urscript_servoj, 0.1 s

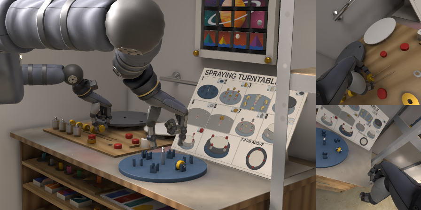R joints 94 54 -113 133 -141 67 -94, 451 -160 151, 0 0 -100, 99 14 0, 36, tips 15 12 124, 15 81 125, 6 44 74, -10 40 66, -21 39 60. L joints -23 56 13 110 34 -59 38, 429 494 44, 0 0 -100, -92 -38 0, 11, tips 15 -28 124, 15 -64 126, 7 -44 69, -10 -40 61, -21 -39 55. Torso joints 708. Base. Camera 61 -1266 461, 31 93 -18, 95 -31 1
servoj([1.6438, 0.9346, -1.9755, 2.3198, -2.4563, 1.1619, -1.6368]) # right
rq_move(160) # right
set_thumb([0.015, 0.012, 0.124]) # right
set_index([0.015, 0.081, 0.125]) # right
set_middle([0.006, 0.044, 0.074]) # right
set_ring([-0.010, 0.040, 0.066]) # right
set_little([-0.021, 0.039, 0.060]) # right
servoj([-0.3962, 0.9699, 0.2351, 1.9181, 0.6000, -1.0212, 0.6619]) # left
rq_move(227) # left
set_thumb([0.015, -0.028, 0.124]) # left
set_index([0.015, -0.064, 0.126]) # left
set_middle([0.007, -0.044, 0.069]) # left
set_ring([-0.010, -0.040, 0.061]) # left
set_little([-0.021, -0.039, 0.055]) # left
set_torso([0.708])
set_base([0.000, 0.000, 0.0000])

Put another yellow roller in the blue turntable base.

servoj([1.6436, 0.9353, -1.9757, 2.3190, -2.4561, 1.1605, -1.6378]) # right
rq_move(159) # right
set_index([0.015, 0.082, 0.125]) # right
servoj([-0.3719, 1.0108, 0.2659, 2.0060, 0.6342, -1.1328, 0.7027]) # left
rq_move(255) # left
set_thumb([0.016, -0.040, 0.121]) # left
set_index([0.017, -0.052, 0.122]) # left
set_middle([0.007, -0.044, 0.067]) # left
set_ring([-0.010, -0.040, 0.059]) # left
set_little([-0.021, -0.039, 0.054]) # left
set_base([0.000, 0.000, -0.0004])
